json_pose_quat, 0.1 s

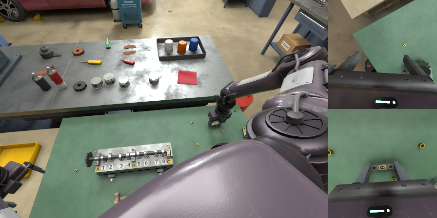R 300 -555 21, 0 0 -100, -39 -92 0, 56. L 479 305 182, 0 0 -100, 50 -87 0, 110. Base. Head -36 54. Camera 114 -46 792, 47 -34 -81, -59 -81 0
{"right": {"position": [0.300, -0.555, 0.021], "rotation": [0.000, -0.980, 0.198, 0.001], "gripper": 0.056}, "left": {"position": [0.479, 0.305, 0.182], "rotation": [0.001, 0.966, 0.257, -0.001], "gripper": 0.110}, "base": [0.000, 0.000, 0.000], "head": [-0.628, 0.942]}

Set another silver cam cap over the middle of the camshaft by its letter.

{"right": {"position": [0.301, -0.552, 0.029], "rotation": [0.001, -0.979, 0.203, 0.002], "gripper": 0.047}, "left": {"position": [0.479, 0.304, 0.182]}}
